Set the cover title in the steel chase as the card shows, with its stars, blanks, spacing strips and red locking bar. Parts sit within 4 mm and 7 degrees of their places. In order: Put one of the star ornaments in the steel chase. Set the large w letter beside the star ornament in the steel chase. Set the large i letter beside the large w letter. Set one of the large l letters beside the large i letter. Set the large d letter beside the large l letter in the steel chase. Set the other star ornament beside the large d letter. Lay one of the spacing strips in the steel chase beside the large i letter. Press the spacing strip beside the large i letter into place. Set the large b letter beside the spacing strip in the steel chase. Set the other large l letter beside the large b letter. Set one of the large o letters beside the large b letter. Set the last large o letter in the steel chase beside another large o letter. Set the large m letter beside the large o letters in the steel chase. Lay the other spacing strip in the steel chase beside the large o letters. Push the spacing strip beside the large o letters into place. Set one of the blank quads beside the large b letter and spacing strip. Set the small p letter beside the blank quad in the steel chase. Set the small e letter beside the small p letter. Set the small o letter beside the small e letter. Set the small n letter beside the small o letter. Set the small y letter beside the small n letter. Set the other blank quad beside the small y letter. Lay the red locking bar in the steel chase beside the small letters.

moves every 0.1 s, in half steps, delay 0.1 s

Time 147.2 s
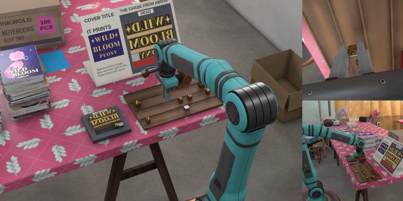C543 R511837619500600501460499592016

R380488424
R373490420
R370494419
R368498418
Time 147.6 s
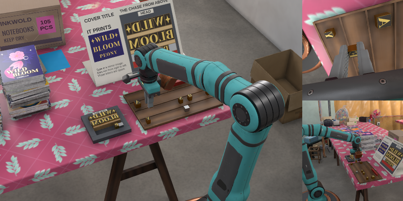C543 R493835608501600501460499592016

R368504418497498501500
R373506420
R383510424
R401510436
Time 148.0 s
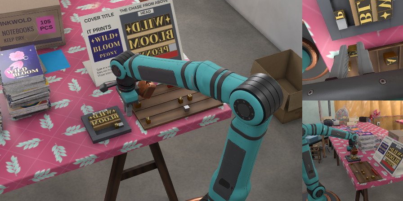C543 R473836596501600500459500591016

R422512450
R446508465
R466506478
R483502488
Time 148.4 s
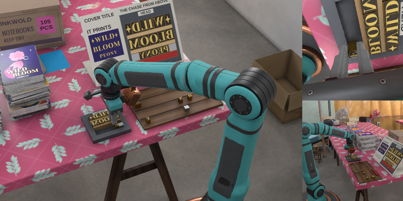C543 R460838588501600500459500591016

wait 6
R503498499
hold
hold
R503510499
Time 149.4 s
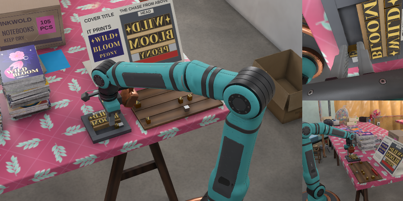C543 R459838587500600500459500591016

R503524499
R503534499
R504536500
R505528498
